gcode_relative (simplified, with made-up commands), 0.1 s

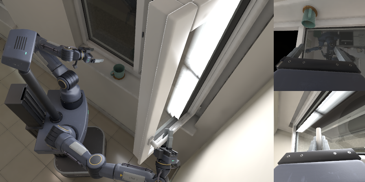R 641 -297 1448, 17 83 53, -46 54 -70, 17. L 257 335 1245, 67 50 -55, -60 80 -1, 109. Camera 453 -619 2298, 5 53 -84, 100 -3 5

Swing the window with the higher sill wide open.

T1 G91 G1 X0.4 Y-0.2 Z-0.4 A0.2 B0.0 C0.0 S45.6
T2 G91 G1 X0.5 Y-0.1 Z-0.1
